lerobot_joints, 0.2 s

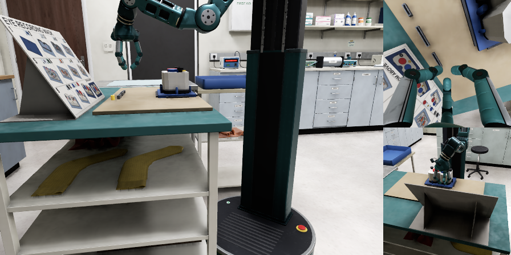R joints 45 31 82 -32 -89 -130, 390 -393 994, -1 0 -100, 19 98 0, 21, tips 0 -19 151, 16 9 151, -17 10 151. Torso joints 797. Base. Camera 1046 402 1014, -77 -58 -26, -60 80 -1
{"j1.pos": 44.9, "j2.pos": 30.7, "j3.pos": 82.3, "j4.pos": -32.3, "j5.pos": -88.6, "j6.pos": -130.3, "grip.pos": 14, "thumb_x.pos": 0.0, "thumb_y.pos": -19.2, "thumb_z.pos": 151.2, "index_x.pos": 15.8, "index_y.pos": 9.1, "index_z.pos": 150.7, "middle_x.pos": -16.6, "middle_y.pos": 9.6, "middle_z.pos": 150.7, "t1.pos": 796.5, "forward.pos": 0.0, "left.pos": 0.0, "turn_left.pos": 0.0}

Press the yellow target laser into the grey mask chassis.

{"j1.pos": 41.9, "j2.pos": 36.0, "j3.pos": 64.0, "j4.pos": -33.7, "j5.pos": -78.2, "j6.pos": -121.2, "grip.pos": 7, "thumb_x.pos": 0.0, "thumb_y.pos": -12.7, "thumb_z.pos": 148.5, "index_x.pos": 7.8, "index_y.pos": 4.4, "index_z.pos": 146.5, "middle_x.pos": -7.5, "middle_y.pos": 4.3, "middle_z.pos": 146.5, "t1.pos": 796.5, "forward.pos": 0.1, "left.pos": 0.0, "turn_left.pos": 0.0}
